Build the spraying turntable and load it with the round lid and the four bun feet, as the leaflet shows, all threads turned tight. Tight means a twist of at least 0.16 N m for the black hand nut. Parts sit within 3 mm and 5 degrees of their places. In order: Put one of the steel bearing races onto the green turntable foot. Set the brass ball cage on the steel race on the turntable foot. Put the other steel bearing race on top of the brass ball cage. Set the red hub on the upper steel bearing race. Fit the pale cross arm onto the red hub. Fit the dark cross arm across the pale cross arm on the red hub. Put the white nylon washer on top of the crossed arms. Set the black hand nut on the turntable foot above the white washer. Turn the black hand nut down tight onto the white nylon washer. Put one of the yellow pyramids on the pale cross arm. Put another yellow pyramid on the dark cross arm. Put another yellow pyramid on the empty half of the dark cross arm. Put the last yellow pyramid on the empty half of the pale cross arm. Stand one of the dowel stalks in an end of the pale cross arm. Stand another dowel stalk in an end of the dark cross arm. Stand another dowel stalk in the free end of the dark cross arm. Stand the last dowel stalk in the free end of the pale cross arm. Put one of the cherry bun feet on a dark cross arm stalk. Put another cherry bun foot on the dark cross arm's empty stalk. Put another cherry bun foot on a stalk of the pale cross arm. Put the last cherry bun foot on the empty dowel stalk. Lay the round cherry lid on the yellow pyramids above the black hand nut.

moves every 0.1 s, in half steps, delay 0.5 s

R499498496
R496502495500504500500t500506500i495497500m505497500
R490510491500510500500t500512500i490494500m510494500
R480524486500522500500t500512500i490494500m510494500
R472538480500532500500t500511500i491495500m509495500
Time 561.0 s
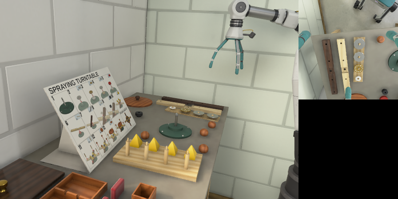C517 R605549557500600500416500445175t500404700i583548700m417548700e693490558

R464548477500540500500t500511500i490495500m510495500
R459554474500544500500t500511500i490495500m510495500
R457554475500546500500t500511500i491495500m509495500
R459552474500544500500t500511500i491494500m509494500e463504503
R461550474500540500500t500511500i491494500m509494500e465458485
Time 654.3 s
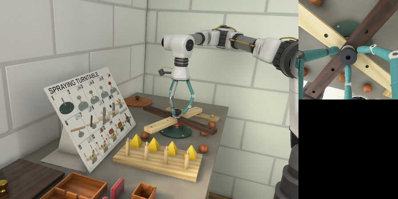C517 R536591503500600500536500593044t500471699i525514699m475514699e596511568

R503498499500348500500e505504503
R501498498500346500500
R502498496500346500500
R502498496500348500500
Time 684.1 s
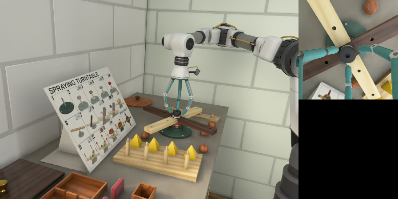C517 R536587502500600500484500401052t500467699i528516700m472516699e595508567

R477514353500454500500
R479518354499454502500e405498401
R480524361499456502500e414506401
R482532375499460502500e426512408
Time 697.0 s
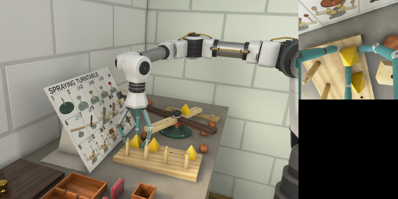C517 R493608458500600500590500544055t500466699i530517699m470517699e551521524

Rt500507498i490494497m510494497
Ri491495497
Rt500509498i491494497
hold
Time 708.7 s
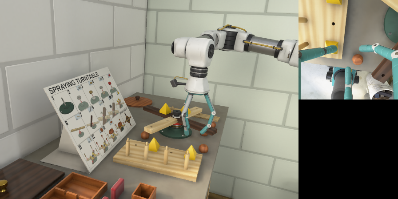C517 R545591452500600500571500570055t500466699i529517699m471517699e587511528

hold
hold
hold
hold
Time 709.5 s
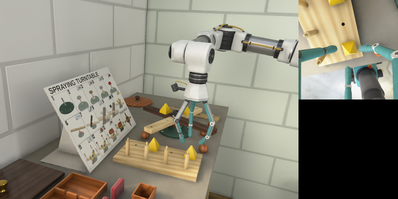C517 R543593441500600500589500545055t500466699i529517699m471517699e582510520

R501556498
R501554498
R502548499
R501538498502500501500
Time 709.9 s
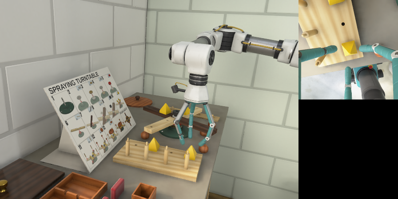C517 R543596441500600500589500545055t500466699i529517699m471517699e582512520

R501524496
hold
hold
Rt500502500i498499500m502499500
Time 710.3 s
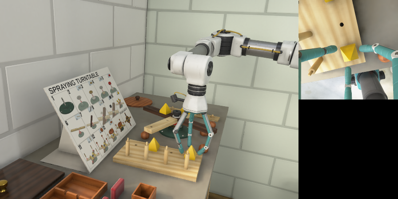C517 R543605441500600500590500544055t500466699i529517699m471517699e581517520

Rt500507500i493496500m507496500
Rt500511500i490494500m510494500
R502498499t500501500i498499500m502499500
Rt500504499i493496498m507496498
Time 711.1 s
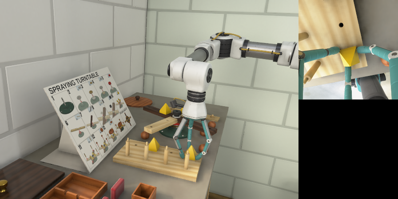C517 R543608441500600500590500544044t500471699i525514700m476514700e581518519

Rt500508498
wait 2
R501482498
R500464500
R501442511500502500500
R504428528500506500500
R507422562500514500500
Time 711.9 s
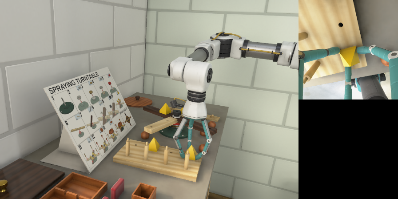C517 R543608441500600500590500544041t500473699i523513699m477513699e581518519

R511424594500522500500
R514436620500528500500i491493497m509493497
R516446635501532498500e584472592
R514454641501534498500
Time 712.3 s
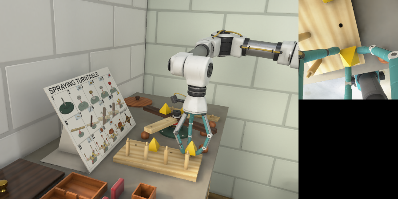C517 R543603442500600500590500544041t500473699i523513699m477513699e581516520

R514458643501534498500
R515466639501532498500
R513478630500530500500
R513498601502524501500
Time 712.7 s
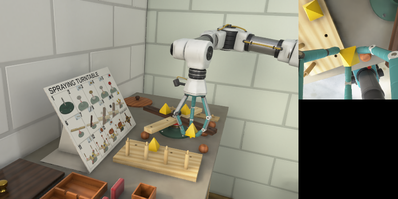C517 R545591460500600500595500531041t500472699i523513699m477513699e593509534

R509516571502516501500
R506518537
R502512515502504499500
hold
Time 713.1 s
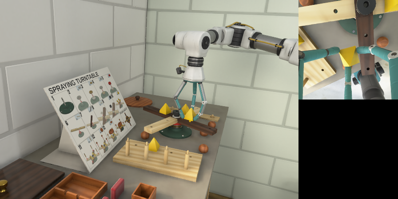C517 R546585480500600499599500515041t500472699i523513699m477513699e604507545

hold
hold
R501500498500502500500
R501502498
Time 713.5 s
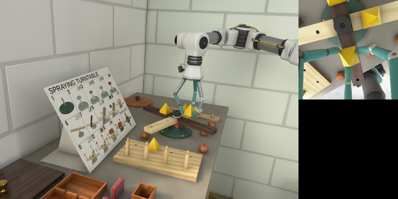C517 R548587492500600500600500506041t500472699i523513699m477513699e613509551

R501508498
R501514498500502500500
R501518496
R501520496
R501524496
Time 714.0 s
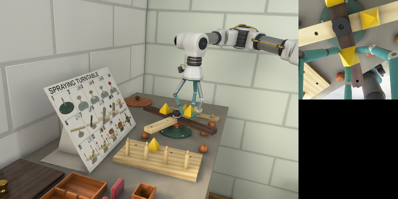C517 R548588492501600500600499505041t500472699i523513699m477513699e613509551

R502524499
R502518499
hold
R501502496
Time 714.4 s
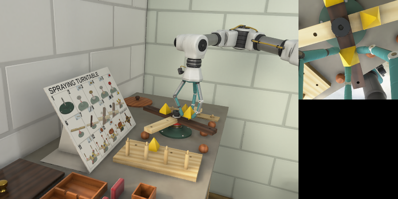C517 R548590492501600500600499504041t500472699i523513699m477513699e613511551

hold
hold
Rm508492498
Rt500504499i496497499m504496499
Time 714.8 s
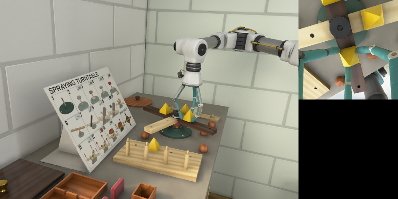C517 R548594492501600500600499504041t500472699i523513699m477513699e613512551

Rt500501500i500500501m500501500
Rt500499500i501500500m500501500
Rt500498500i501501500m499501500
Rt500498500i502501499m498501500
Rt500497500i502501500m497501500
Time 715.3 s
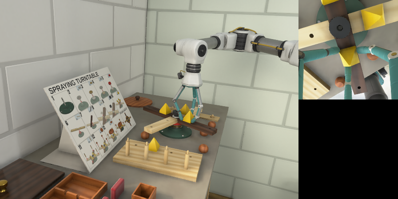C517 R548594492501600500600499504041t500472699i523513699m476512699e613512551

Rt500496500i505503500m495503500
Rt500497500
hold
hold
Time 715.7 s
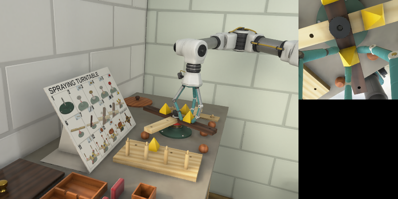C517 R548594492501600500600499504045t500470699i525514700m475514699e613512551

hold
hold
R501476498e506484502
R501454498
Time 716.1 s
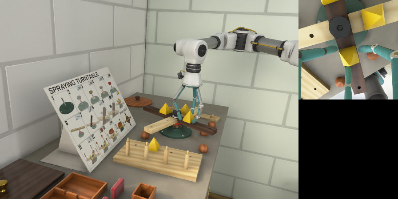C517 R548594492501600500600499504055t500466699i529517699m470517699e613512551

R498426493500494500500
R493416488500486500500
R484432477500472500500
R475460470500460500500
R471488463500452500500
R467502462500448500500t500499501
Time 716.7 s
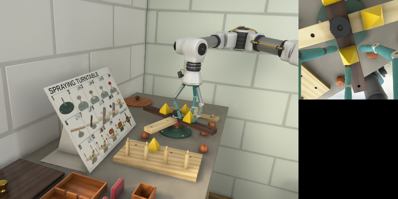C517 R548590492500600500600500504055t500466699i530517699m470517699e613509551

R467508462500448500500
R468510460500448500500
R468512460499448502500
R468512460499448502500
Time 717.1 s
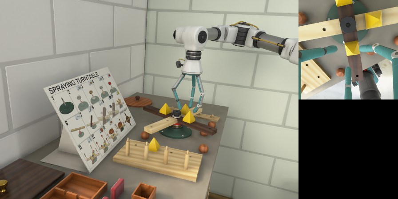C517 R545581489501600500598500520055t500466699i530517699m470517699e609506548

R468510460499448502500
R468510460499448502500
R467510462500448500500e466504467
R467510462500448500500
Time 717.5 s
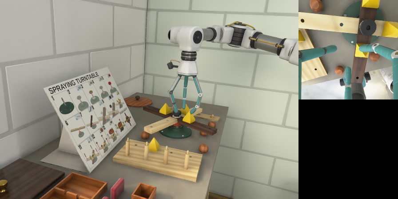C517 R540582483501600500588499547056t500465700i530517699m470517699e603508543

R467510462502448501500
R468510460499448502500
R468512460499448502500
R468510460499448502500
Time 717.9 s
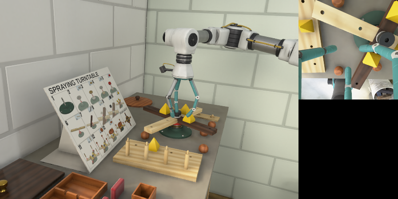C517 R535584478501600500574500567056t500465700i530517699m470517699e598509540

R467510462499448502500
R468510460499446502500
R470512460500448500500
R468510460500448500500
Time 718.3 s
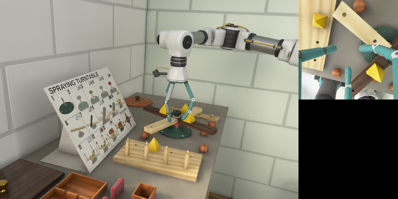C517 R529586471501600500549500587056t500465700i530517699m470517699e591510533

R468510460500448500500
R467510462499448502500
R469512462499448502500
R469512462499448502500
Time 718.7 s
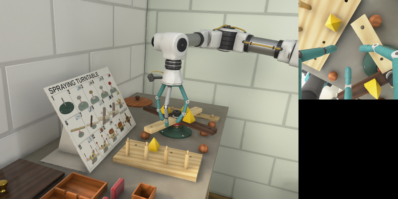C517 R523588465500600500521500598056t500465700i530517699m470517699e586512527

R469510462499450502500
R471510463501452502500
R476508468501460502500
R482506476500470500500
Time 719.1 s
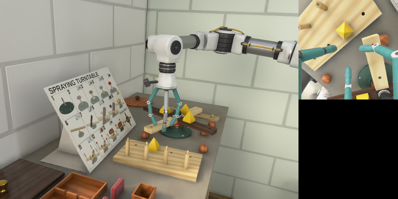C517 R518590459501600500493500600056t500465700i530517699m470517699e582514520

R490502485500482500500
hold
hold
hold
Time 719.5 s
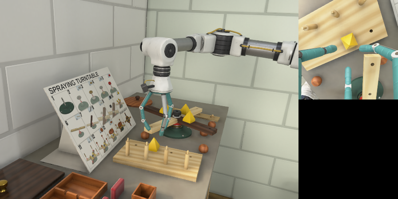C517 R513592454500600500466500594056t500465700i530517699m470517699e578516514

hold
R501510498
R501522498
R501540498500498500500
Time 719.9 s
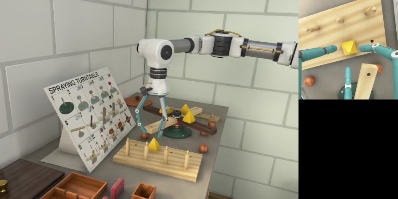C517 R511593452500600500456500590056t500465700i530517699m470517699e577516512

R501550498
R502554499
R502554499
R503546497
R501538496
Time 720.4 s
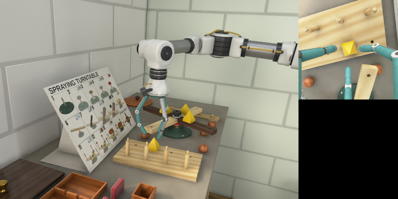C517 R511595452500600500456500590056t500465700i530517699m470517699e577518512

R501524496
R501512498
hold
Rt500504500i498499500m502499500
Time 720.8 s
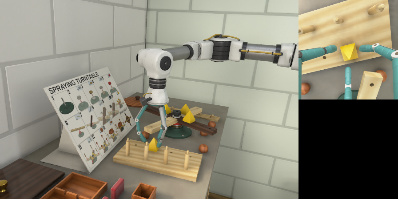C517 R511604452500600500455500589056t500465700i530517699m470517699e577522512

Rt500509500i493496500m507496500
Rt500512500i490494500m510494500
Rt500504499i495498499m505497499
Rt500507497i491495497m509495497
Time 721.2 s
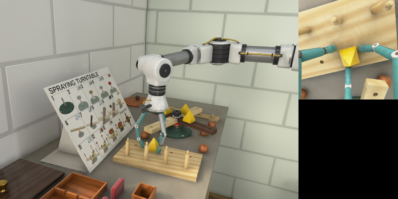C517 R511608452500600500455500589056t500465700i530517699m470517699e577524511

Rt500508497i490494497m510494497
hold
hold
R501482498
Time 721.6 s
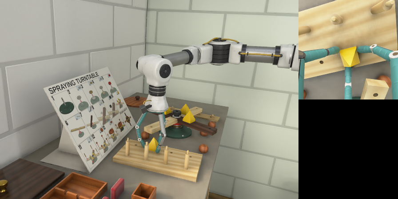C517 R511608452500600500455500589043t500473700i524514700m475514700e577524511

R501464498500502500500
R502444501500508500500
R505434505500518500500
R506436510500530500500
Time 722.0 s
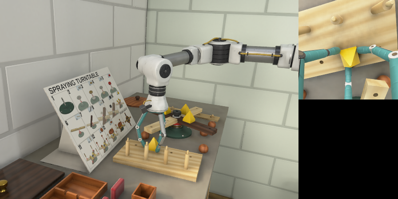C517 R511608452500600500455500589041t500474699i524514699m476514699e577524511

R507444512500540500500
R508456515500548500500
R510464517502550499500
R509470519502552499500
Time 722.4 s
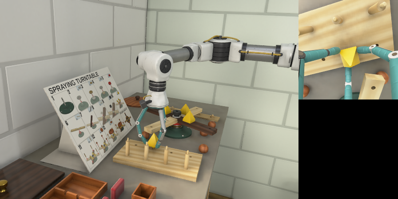C517 R511602452500600500458500591041t500474699i524514699m476514699e577521512

R507474519500552500500e508482515
R508480517500552500500
R509482519500552500500
R510484517500552500500
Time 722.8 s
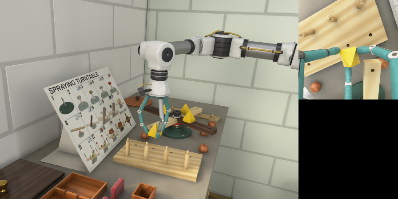C517 R512594455500600500481500598041t500474699i524514699m476514699e578517515

R510486517500552500500
R508488517500552500500
R507488519500550500500t500507499i491494497m509493497
R508488517500550500500
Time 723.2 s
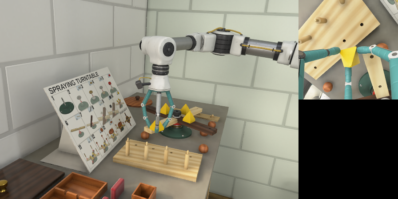C517 R513591458500600500510500600041t500474699i524514699m476514699e580514517

R510490517500550500500
R509490519500552500500
R509492519501552498500
R508492517502552499500
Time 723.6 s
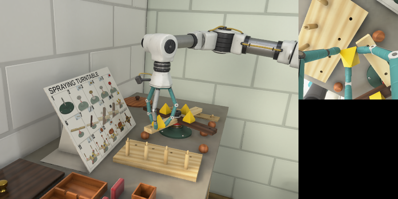C517 R514589461500600500538500593041t500473699i524514699m476514699e582513520

R508492517502552499500
R508494517502552501500
R509494519500552500500
R509496519500552500500
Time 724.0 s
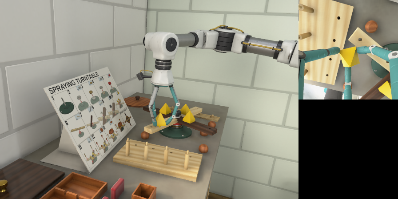C517 R515588464500600500559501581041t500473699i523513699m476513699e583512522

R510494517500552500500i492494498
R508496517500552500500
R510496517500550500500
R509496519500550500500
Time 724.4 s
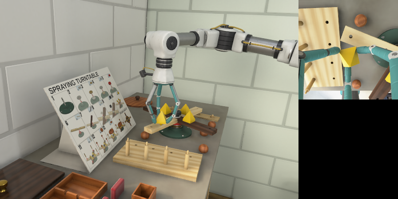C517 R517587468500600500582500558041t500473699i523513699m476513699e585511525

R508496517500550500500e513492514
R507496519500552500500
R508496517500552500500
R510496517500552500500
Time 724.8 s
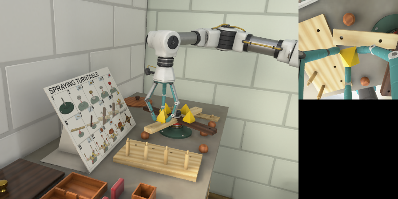C517 R518586471500600500595500532041t500473699i524513699m476513699e587510527

R510496517501552498500
R509496519502552499500
R509496519502552499500
R508496517502552501500
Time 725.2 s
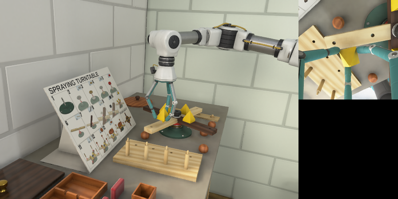C517 R519586474500600500600500504041t500473699i524513699m476513699e589509530

R508496517500552500500
R508496517500552500500
R509496519500550500500
R509496519500550500500
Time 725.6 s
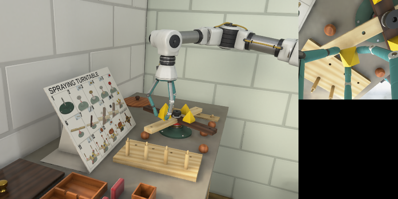C517 R520586478500600500597500476041t500473699i524513699m476513699e591508532

R510496517500550500500
R508496517500552500500
R508496517500552500500
R507496519500552500500
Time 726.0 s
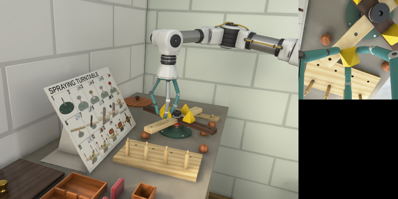C517 R521586481500600500586500449041t500473699i524513699m476513699e593508534

R508496517500552500500
R508498517500552500500i492493498
R510498517500552500500e510490509
R509500519500552500500e510492509
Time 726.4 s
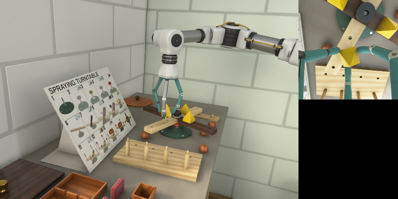C517 R522585484500600500568500427041t500473699i524513699m476513699e595507536

R509500519500550500500e510492509
R508502517500550500500e511502511
R508504515501546498500
R507508512501538498500
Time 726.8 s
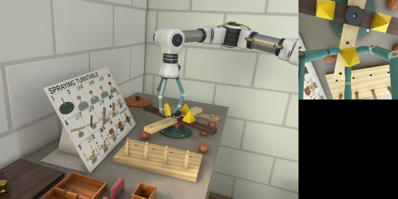C517 R523585487500600500545500411041t500473699i524512699m476513699e597507538

R506510510500530500500
R505508505502518501500
Ri491495497m508493498
hold
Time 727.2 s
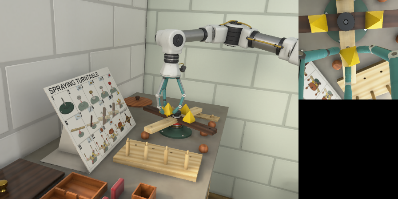C517 R524586490500600499519499402041t500473699i524512699m477513699e599506540

hold
hold
R501498496
R502502494500498500500
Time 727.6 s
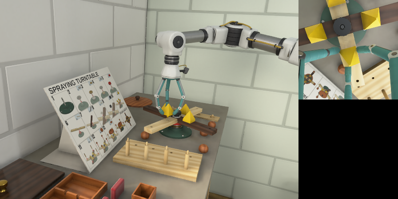C517 R525588492500600500506500400041t500473699i524512699m477513699e600506540

R502508494i493494498
R501514496
R501518496
R501520498
R501524496
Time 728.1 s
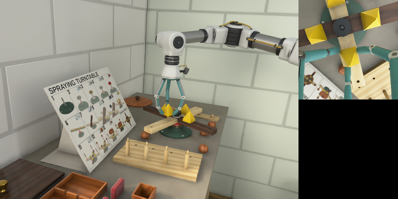C517 R525588492500600500506500400041t500473699i523513699m476513699e599506540

R502524499
R502518499
R502510499
hold
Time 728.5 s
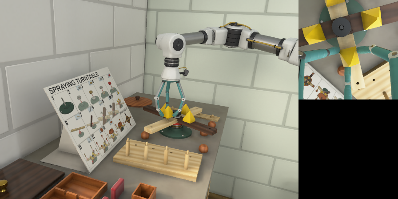C517 R525591492500600500506500400041t500473699i523513699m476513699e599508540

hold
hold
hold
Rt500504499i496497499m504497499
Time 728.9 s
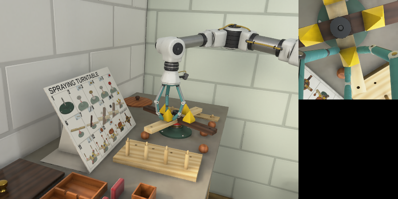C517 R525594492500600500506500400041t500473699i523513699m476513699e599509540

Rt500501500i500500501m500500501
Rt500499500i501500500m499500500
Rt500498500i501501500m499501500
Rt500498500i502501499m498501499
Rt500497500i502501500m498501500
Rt500496500i504502500m496502500
